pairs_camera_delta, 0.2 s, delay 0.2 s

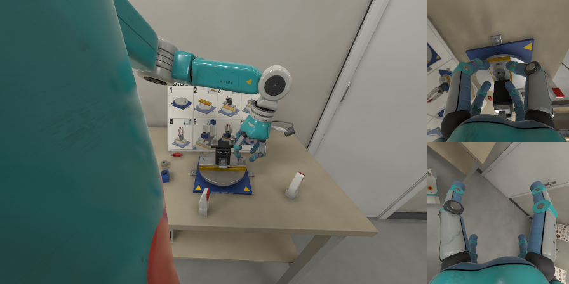R 406 100 -269, 24 16 96, 97 0 -24, 126, tips 0 -73 123, 72 0 123, 0 72 123, -72 0 123. L 103 33 451, -17 79 59, 52 58 -63, 42, tips 0 28 123, 28 0 123, 0 -28 123, -28 0 123. Base. Head 60 33. Camera 370, 0 -84 -54

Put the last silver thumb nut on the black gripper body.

R: position x=+0 y=+0 z=+0 ring ring_x=+0 ring_y=+0 ring_z=+0 | L: position x=+4 y=-48 z=-21 rotation rx=+4.5 ry=-10.8 rz=-15.7 grip=+1 thumb thumb_x=+0 thumb_y=+0 thumb_z=+0 index index_x=+0 index_y=+0 index_z=+0 middle middle_x=+0 middle_y=+0 middle_z=+0 ring ring_x=-1 ring_y=+0 ring_z=+0 | base forward=+0 left=+0 turn_left=+0.0 | head pan=-0.2 tilt=+0.0
